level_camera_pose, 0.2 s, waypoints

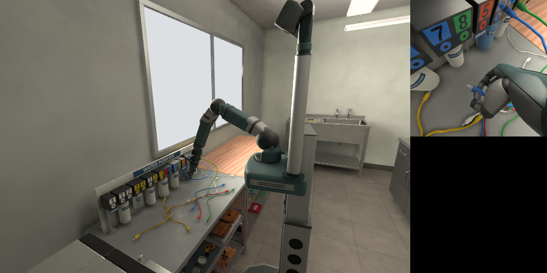R -154 644 1269, -42 81 -41, 16 51 85, 0, tips 18 36 106, 19 59 107, 7 44 63. Base. Camera 768, -1 25 97, 100 4 0
R462661567458581459516551585000t500500500i500500500m500500500 B500500500

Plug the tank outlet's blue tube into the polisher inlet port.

R456656571453579460529556578000t502519487i504481488
